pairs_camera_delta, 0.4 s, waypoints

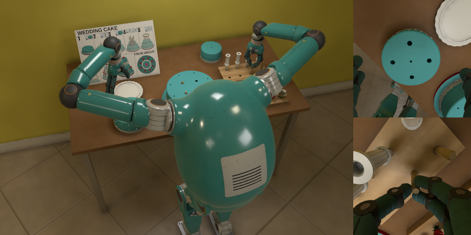R 412 -293 1940, 0 65 76, 86 40 -33, 0, tips 0 -8 145, 12 10 147, -12 7 147. L -269 -151 1661, 0 65 76, 47 -67 58, 126, tips 0 75 145, 12 -74 147, -12 -74 147. Base. Camera 2104, 0 -65 -76

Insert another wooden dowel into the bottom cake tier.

R: position x=-14 y=-23 z=-41 rotation rx=+0.1 ry=-0.2 rz=-0.2 grip=-1 thumb thumb_x=+0 thumb_y=+6 thumb_z=-2 index index_x=+0 index_y=-4 index_z=-2 middle middle_x=+0 middle_y=+0 middle_z=+0 | L: position x=+0 y=+0 z=+0 rotation rx=+0.0 ry=+0.3 rz=+0.8 | base forward=-1 left=+0 turn_left=+0.0
